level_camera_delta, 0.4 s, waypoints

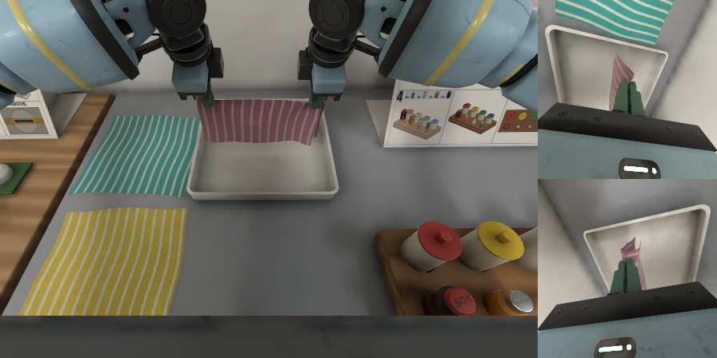R 94 324 421, 0 96 28, 1 28 -96, 2. L -122 315 417, -1 95 31, 0 -31 95, 2. Base. Head 0 55. Camera 486, 0 82 57, 100 0 0

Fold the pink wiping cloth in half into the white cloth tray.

R500510563510500500501 L499509562510500500501 B500500500
